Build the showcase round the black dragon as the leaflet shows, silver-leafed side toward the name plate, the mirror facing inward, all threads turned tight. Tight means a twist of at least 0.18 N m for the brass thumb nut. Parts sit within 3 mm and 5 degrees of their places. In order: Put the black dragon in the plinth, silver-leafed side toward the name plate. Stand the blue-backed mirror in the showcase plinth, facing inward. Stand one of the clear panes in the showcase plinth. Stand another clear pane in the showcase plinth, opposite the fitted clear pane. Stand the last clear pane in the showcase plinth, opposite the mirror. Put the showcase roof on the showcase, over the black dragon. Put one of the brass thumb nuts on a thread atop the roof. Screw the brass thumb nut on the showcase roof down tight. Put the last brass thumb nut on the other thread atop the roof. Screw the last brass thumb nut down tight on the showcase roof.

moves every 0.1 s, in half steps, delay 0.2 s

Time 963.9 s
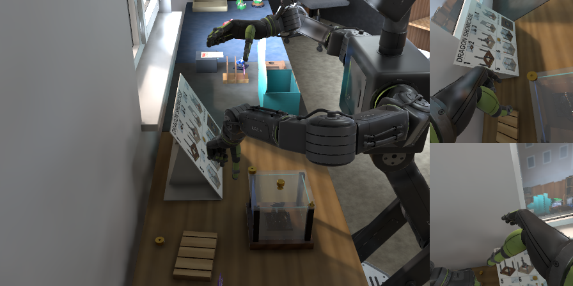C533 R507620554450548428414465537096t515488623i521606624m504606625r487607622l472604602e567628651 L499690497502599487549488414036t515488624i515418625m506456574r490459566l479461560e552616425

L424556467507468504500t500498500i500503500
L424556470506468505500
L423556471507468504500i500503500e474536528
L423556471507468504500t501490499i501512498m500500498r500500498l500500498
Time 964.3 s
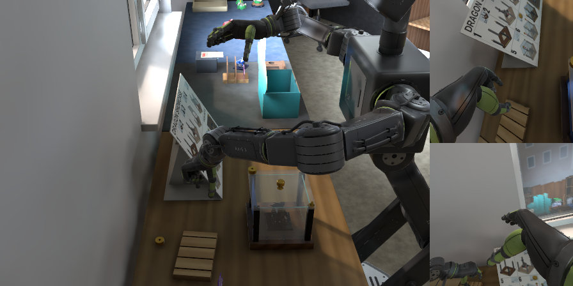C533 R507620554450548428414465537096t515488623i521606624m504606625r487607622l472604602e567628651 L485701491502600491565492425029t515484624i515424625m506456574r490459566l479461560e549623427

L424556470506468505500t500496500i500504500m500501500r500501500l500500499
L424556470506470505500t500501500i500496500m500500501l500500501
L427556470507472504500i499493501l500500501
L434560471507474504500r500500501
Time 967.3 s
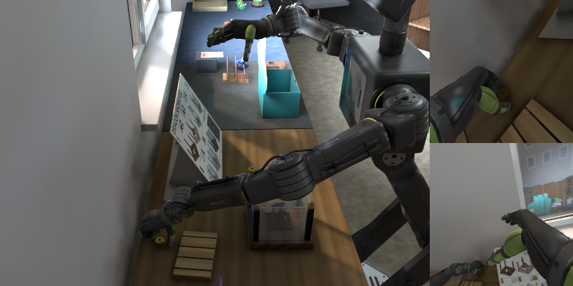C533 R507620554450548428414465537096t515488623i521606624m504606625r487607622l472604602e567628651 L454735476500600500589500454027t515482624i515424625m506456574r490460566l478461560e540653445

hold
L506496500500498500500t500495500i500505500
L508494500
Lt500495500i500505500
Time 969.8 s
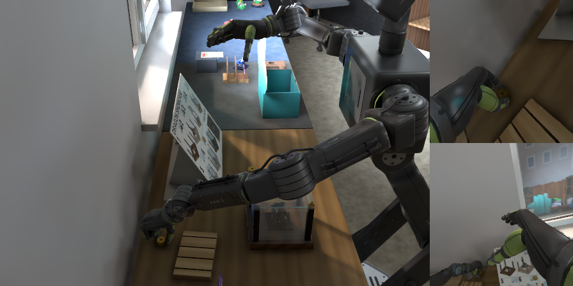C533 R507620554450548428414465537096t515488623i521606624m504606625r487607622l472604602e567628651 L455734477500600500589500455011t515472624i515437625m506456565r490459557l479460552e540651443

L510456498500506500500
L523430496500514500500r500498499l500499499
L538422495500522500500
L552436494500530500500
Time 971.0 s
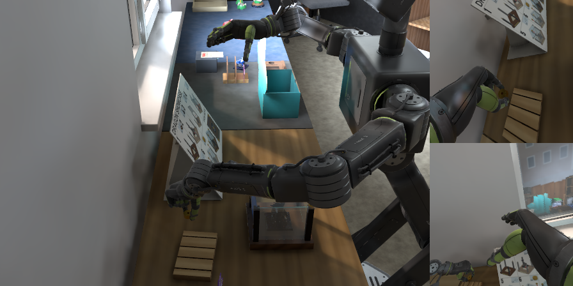C533 R507620554450548428414465537096t515488623i521606624m504606625r487607622l472604602e567628651 L480705475499600499553500415011t515472624i515437625m506455563r490457556l478458550e555637419

L561454494500538500500
L559454495500538500500e519484482
L559454495501538499500e517484485
L559452495500538497500e517486488
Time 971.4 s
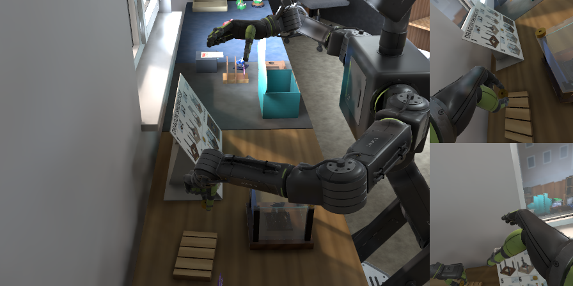C533 R507620554450548428414465537096t515488623i521606624m504606625r487607622l472604602e567628651 L493695474499600500527500404011t515472624i515437625m506455563r490457556l478458550e561634413

L559454495499538499500e517488488
L559454495500536500500e515484490
L559452495501536499500
L559454495500538497500
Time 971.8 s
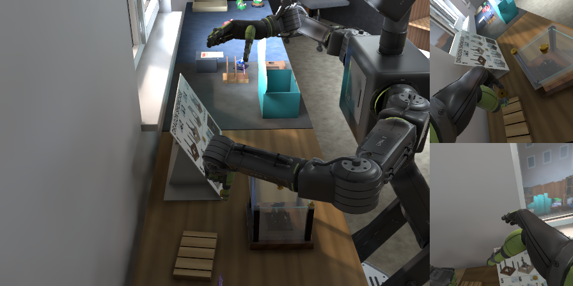C533 R507620554450548428414465537096t515488623i521606624m504606625r487607622l472604602e567628651 L505685473499600500498500400011t515472624i515437625m506455563r490457556l478458550e565631410

L559456495499538499500
L561460497500538500500
L561464497500538500500
L562474498499536499500
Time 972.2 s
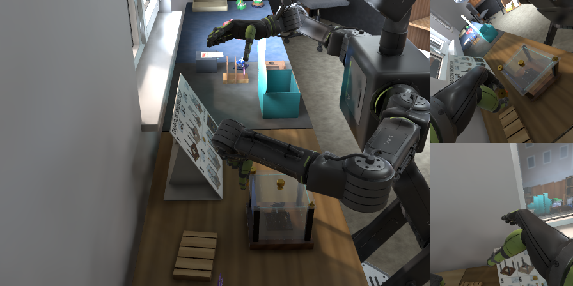C533 R507620554450548428414465537096t515488623i521606624m504606625r487607622l472604602e567628651 L516677472500600500474500403011t515472624i515437625m506455563r490457556l478458550e567629409

L561484500499536499500
L564492499500538497500e511492494
L565502501501538499500e511494494
L567510502500536500500e507508496
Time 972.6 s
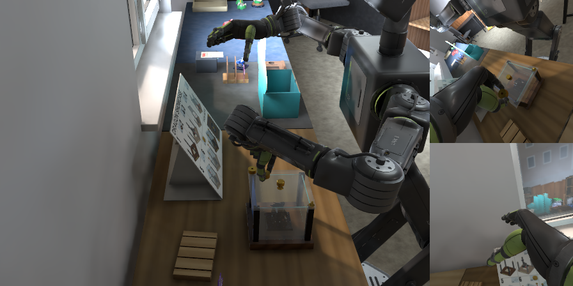C533 R507620554450548428414465537096t515488623i521606624m504606625r487607622l472604602e567628651 L529671472499600500448499415011t515472624i515437625m506455563r490457556l478458550e570629407

L568518504499536499500e508508494
L568528504499536499500
L568532504500536500500
L567532505501536499500
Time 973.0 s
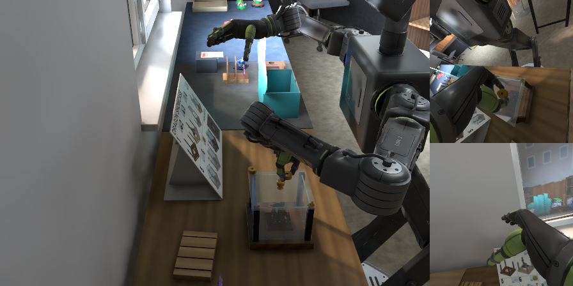C533 R507620554450548428414465537096t515488623i521606624m504606625r487607622l472604602e567628651 L544674472500600500426500433011t515472624i515437625m506455563r490457556l478458550e573629406

L558534505501532499500
L541536503500522500500
L526528502500512500500
L511512500
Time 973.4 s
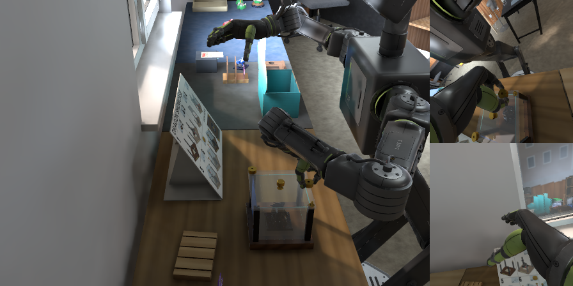C533 R507620554450548428414465537096t515488623i521606624m504606625r487607622l472604602e567629650 L558681474500600500411500455011t515472624i515437625m506455563r490457556l478458550e574632405

hold
L501498501500500500500
L501498501
L501500501
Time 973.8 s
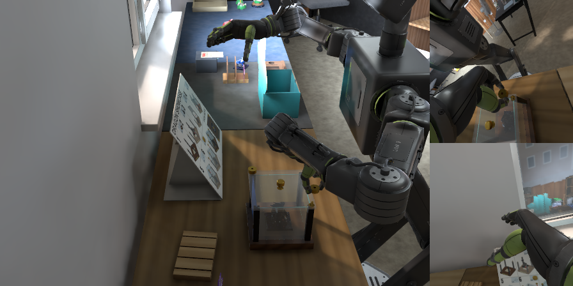C533 R507620554450548428414465537096t515488623i521606624m504606625r487607622l472604602e567629650 L561685474500600500408500460011t515472624i515437625m506455563r490457556l478458550e574633405

L501504499
L501508499
L501510499
L500508500
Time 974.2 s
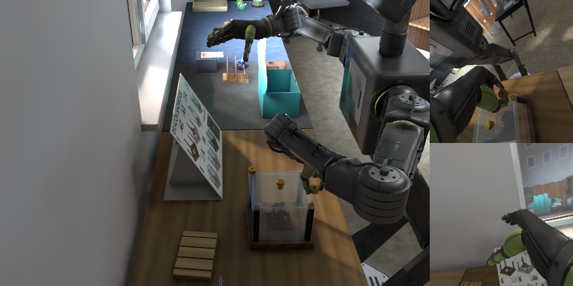C533 R507620554450548428414465537096t515488623i521606624m504606625r487607622l472604602e567629650 L561686474500600500408500460011t515472624i515437625m506455563r490457556l478458550e574633405

L500508500
L501508499
L501508499
L500508500
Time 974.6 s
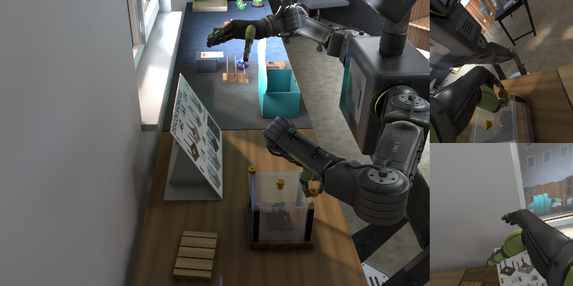C533 R507620554450548428414465537096t515488623i521606624m504606625r487607622l472604602e567629650 L560689473500600500408500460011t515472624i515437625m506455563r490457556l478458550e574634405

L500508500
L501508499t502489497
L501508499
L501508501
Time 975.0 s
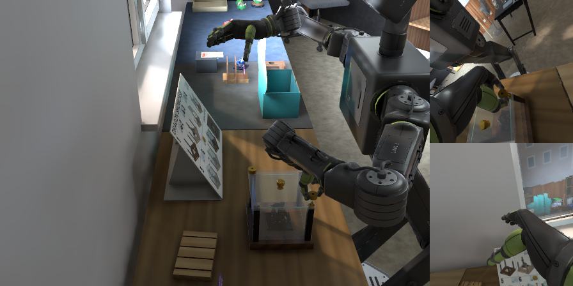C533 R507620554450548428414465537096t515488623i521606624m504606625r487607622l472604602e567629650 L560691473500600500408500460011t515472624i515437625m506455563r490457556l478458550e573635405

L501508501
L503506500
L503506500
L503498500
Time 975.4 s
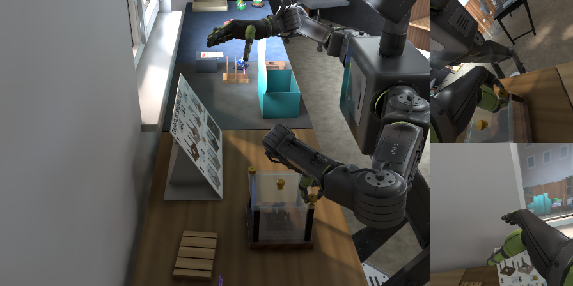C533 R507620554450548428414465537096t515488623i521606624m504606625r487607622l472604602e567629650 L560693473500600500408500460011t516472624i515436625m506455563r490457556l478458550e573636405

hold
hold
hold
hold
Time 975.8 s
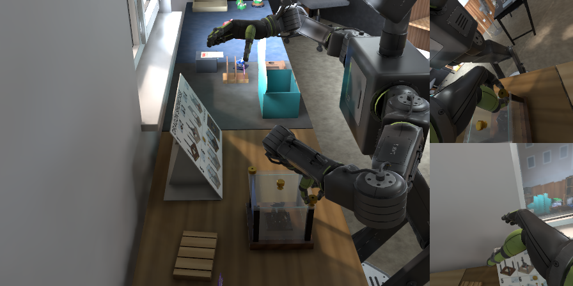C533 R507620554450548428414465537096t515488623i521606624m504606625r487607622l472604602e567629650 L560693473500600500408500460011t516472624i515436625m506455563r490457556l478458550e573636405

hold
hold
L501496501
L501492501
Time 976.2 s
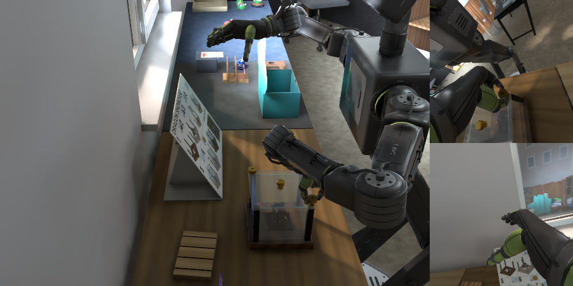C533 R507620554450548428414465537096t515488623i521606624m504606625r487607622l472604602e567629650 L560693473500600500408500460011t516472624i515436625m506455563r490457556l478458550e574636405

L503494503
L503500503
L501504501t500489497
L501506501
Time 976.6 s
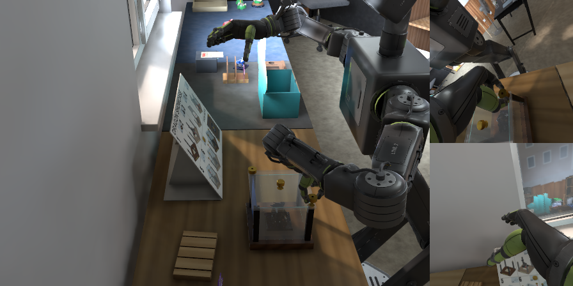C533 R507620554450548428414465537096t515488623i521606624m504606625r487607622l472604602e567629650 L560693473500600500408500460011t516472624i515436625m506455563r490457556l478458550e573636405

L501506501
L501506501
L503506500
L503506500
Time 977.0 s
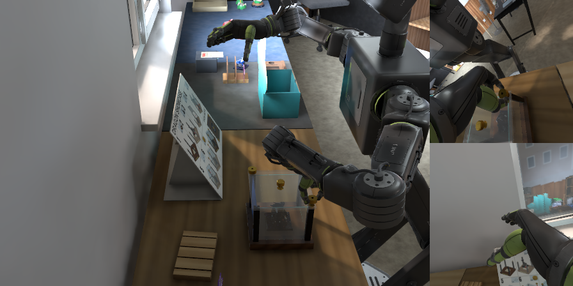C533 R507620554450548428414465537096t515488623i521606624m504606625r487607622l472604602e567629650 L560694473500600500408500460011t515472624i515436625m506455563r490457556l478458550e573637405

L501506501
L501498501
hold
hold
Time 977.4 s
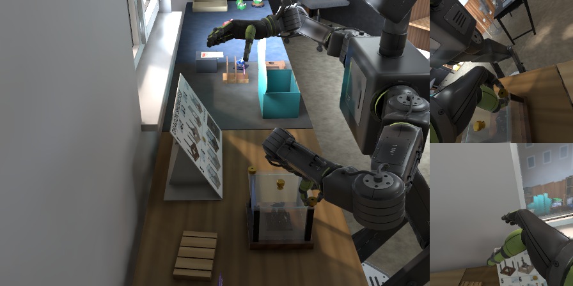C533 R507620554450548428414465537096t515488623i521606624m504606625r487607622l472604602e567629650 L560696473500600500408500460011t516471624i515436625m506455563r490457556l478458550e573637405

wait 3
Lt499490498i502511497
Lt500496499i501505499
Lt500501500i500499500
Lt500502500i499497500
Lt500504500i500496500
Lt500504500i500496500
Lt500502500i500496500m500501502r500501502l500501501
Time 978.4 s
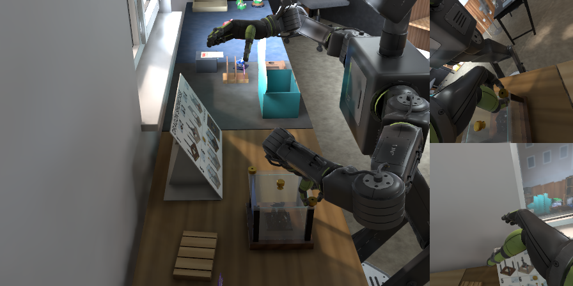C533 R507620554450548428414465537096t515488623i521606624m504606625r487607622l472604602e567629650 L560695473500600500408500460014t516473624i515434626m506455563r490457556l478458550e573637405

Lm500501506r500502504l501502505
Lr500503505l500501504
L500498500t500501500m500500506r500501506l501502504
L497496503501500499500m500500505l501501504
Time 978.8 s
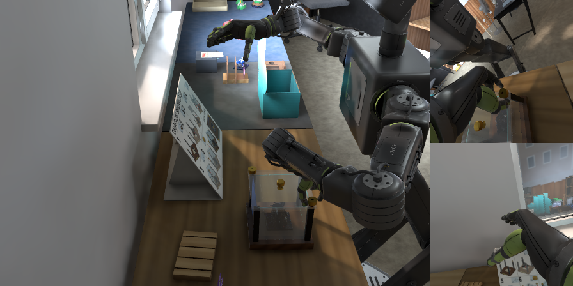C533 R507620554450548428414465537096t515488623i521606624m504606625r487607622l472604602e567629650 L560695473500600500408500460019t516476624i515430626m506456565r490458558l478460552e573637405

Lm500501504r500499503l501500504
Lm500500502r500500502
Lm500500502r500500502
Ll500500501
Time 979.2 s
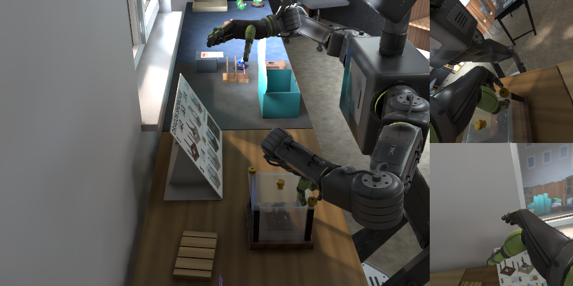C533 R507620554450548428414465537096t515488623i521606624m504606625r487607622l472604602e567629650 L559695474501600500408501460019t515477624i515429626m506457572r490459564l479461558e572637406

Lr500501501
hold
hold
L500500500
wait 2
Lt500498500i500503500
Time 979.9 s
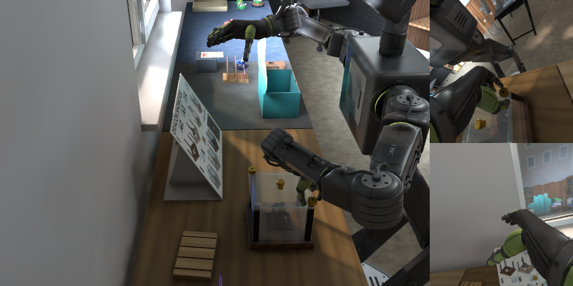C533 R507620554450548428414465537096t515488623i521606624m504606625r487607622l472604602e567629650 L559695474501600500408501460019t515477624i515429626m507457574r490460566l479461559e572637406

Lt500496500i500506500
Li500506500
Lt499496500i500506499
Lt499497500i500501499
Lt500497500
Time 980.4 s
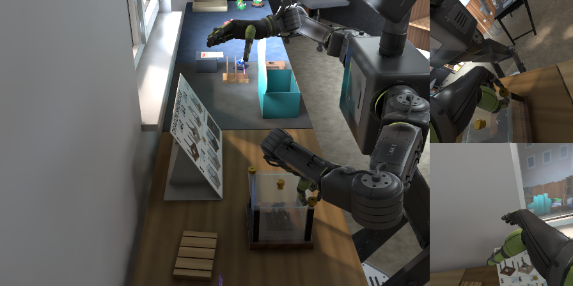C533 R507620554450548428414465537096t515488623i521606624m504606625r487607622l472604602e567629650 L559695474501600500408501460014t516474624i515433626m507457574r490460566l479461559e572637406

Lt500496500
hold
Lt500500499
Lt501496499i501506499m500500499r500500499l500500499
Lt501492498i502511498m500500497r500500497l501500497
Lt501490498i502512497
Lm500500497r500500497l501499497
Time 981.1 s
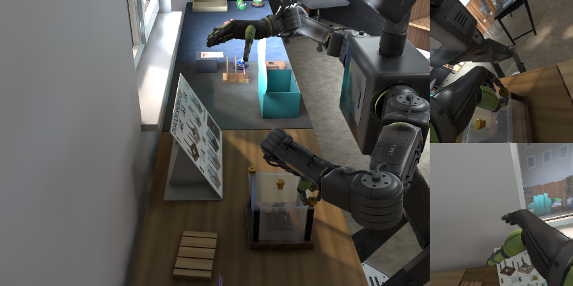C533 R507620554450548428414465537096t515488623i521606624m504606625r487607622l472604602e567629650 L559695474501600500408501460010t515470624i515433625m507456574r490460565l478461559e572637406

Lt501490497m500500497r500500497
Lm500500497r500500497l500500498
Lm500500497r500500497l500500498
hold
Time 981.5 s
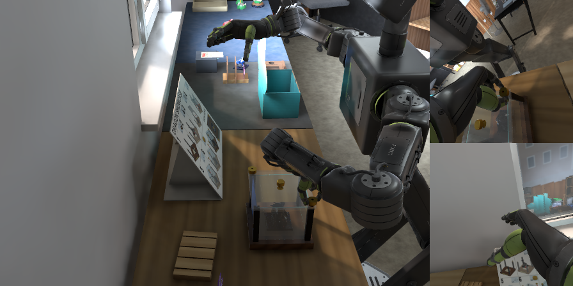C533 R507620554450548428414465537096t515488623i521606624m504606625r487607622l472604602e567629650 L559695474501600500408501460009t515469624i516434625m507456569r490460561l479460555e572637406

Li501511497m500500497r500499497l500499498
hold
Lm500500497l500499498
Lr499499499
hold
Lm500499499r500499499l500499499
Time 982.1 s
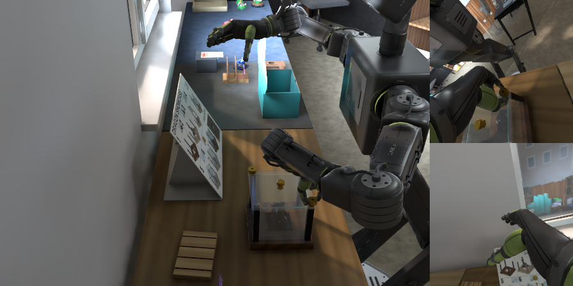C533 R507620554450548428414465537096t515488623i521606624m504606625r487607622l472604602e567629650 L559695474501600500408501460009t515469624i515434625m507456565r490459557l478459552e572637406

hold
hold
Lr500498499
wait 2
Lt501491498i501509498m500500501r500501501l500500501
Lt500502500i500498500m500500502r500501502
Lt500505500i500495500m500500503r500501502l500501502
Lr500501502
Lt501503500i499498500m500500502r500501502l501501502
Lt502501500m500500502r500500502
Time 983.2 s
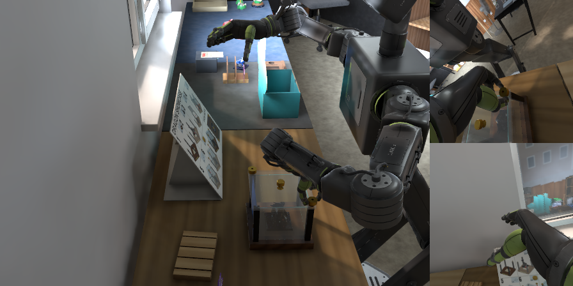C533 R507620554450548428414465537096t515488623i521606624m504606625r487607622l472604602e567629650 L559695474501600500408501460013t515471624i515431625m507455565r490458557l478458552e572637406

Lr500500502
Lt501496499i500504499m500500502l500500501
Lt500489498i501511498
Lt500484497i502515497r500500501l500500501
Lt497487497i502514497
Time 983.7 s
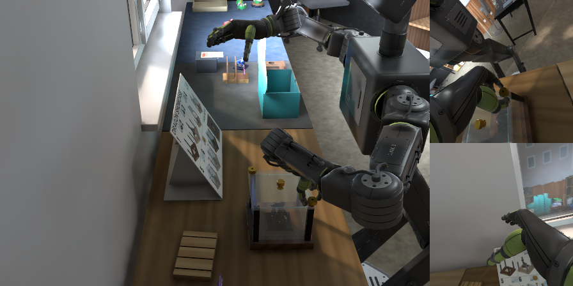C533 R507620554450548428414465537096t515488623i521606624m504606625r487607622l472604602e567629650 L559695474501600500408501460013t517472623i515431625m507456568r490459560l478459554e572637406

Li502514497m500500501
Lt497487497i503514497
Lt496486496i504514496
Lt496485496i505515496
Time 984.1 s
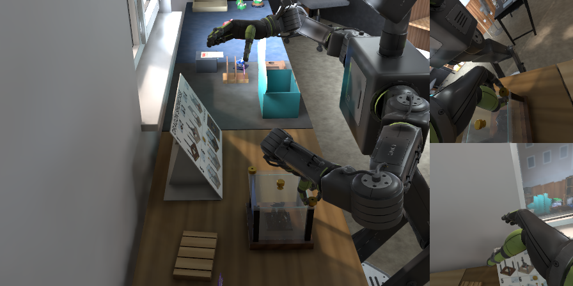C533 R507620554450548428414465537096t515488623i521606624m504606625r487607622l472604602e567629650 L559695473501600500408501460009t515469624i515434625m507456569r490459561l478459555e572637406

Lt497484497i505515496l500500501
Lt498483497i504516496r500500501
Lt499483497i502516496
Lt501483497i500516496
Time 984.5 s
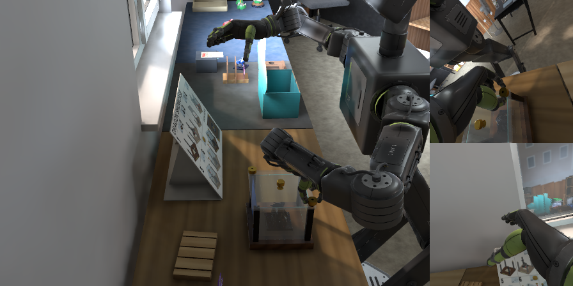C533 R507620554450548428414465537096t515488623i521606624m504606625r487607622l472604602e567629650 L559695473501600500408501460007t508467624i522435626m507456570r490459561l478459555e572637406

Lt496497500i503504500
Lt496500500i504501500
Lt496502499i504499499
Lt499504500i500497499
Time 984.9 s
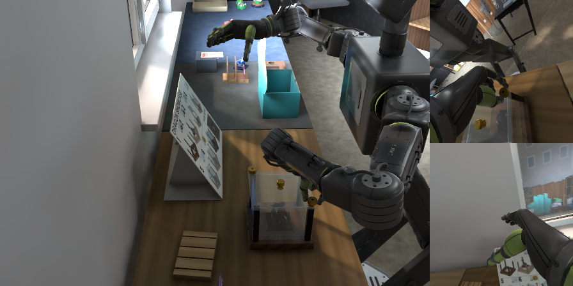C533 R507620554450548428414465537096t515488623i521606624m504606625r487607622l472604602e567629650 L559695474501600500408501460002t501463624i529438626m507456570r490459562l478459556e572637406

Lt506508500i494493500
Lt513509500i487492500
Lt515506500i485495500m500500501
Lt511501499i490500499
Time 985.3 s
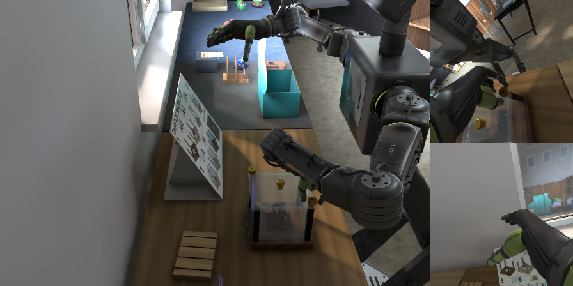C533 R507620554450548428414465537096t515488623i521606624m504606625r487607622l472604602e567629650 L559695474501600500408501460010t503469624i527433626m507456570r490459562l478459556e572637406

Lt506493499i497507499
Lt502487497i501514498
Lt501485497i502515497
Lt497487497
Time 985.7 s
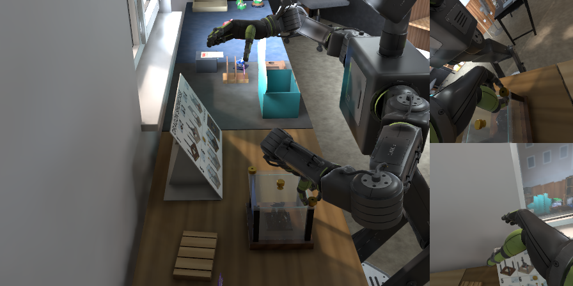C533 R507620554450548428414465537096t515488623i521606624m504606625r487607622l472604602e567629650 L559695474501600500408501460011t516470623i515433625m507456570r490459562l478459556e572637406

hold
Lt496487496i503514496
Lt497486496i505514496
Lt496485496i505515496
